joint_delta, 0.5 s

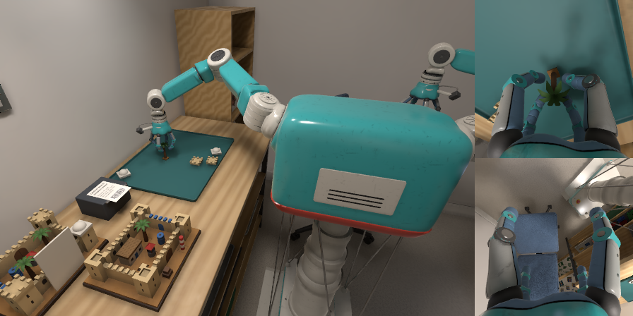R joints 95 75 -60 125 115 -98 -15, 345 -240 260, 0 0 -100, 0 100 0, 126, tips 0 -73 123, 72 0 123, 0 72 123, -72 0 123. L joints 100 56 127 92 74 63 -20, 177 715 66, 0 1 -100, -18 98 0, 38, tips 0 26 123, 27 0 123, 0 -26 123, -26 0 123. Torso joints 372. Base. Camera -661 158 632, 81 22 -54, 27 -96 1

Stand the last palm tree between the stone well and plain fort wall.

L486504518496508490497483t500491500i492500500m500509500r509500500 B500500500
